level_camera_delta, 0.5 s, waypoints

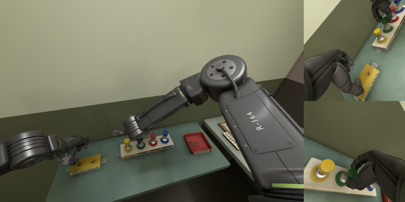R -56 479 379, 0 100 -1, 11 1 99, 33, tips 12 16 105, 20 61 105, 5 62 106, -8 35 48, -18 35 43. L -272 437 269, 0 100 0, -14 0 -99, 24, tips 13 -14 91, 14 -65 92, 5 -37 62, -8 -34 55, -18 -32 50. Base. Camera 1323, 0 56 83, 100 0 0

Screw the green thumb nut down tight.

R501499498500370501500t501500500i500500500m500500500r500499506l501498504 L500500500500500500501t500500500i500500500m500500500r500500500l500500499 B500500500
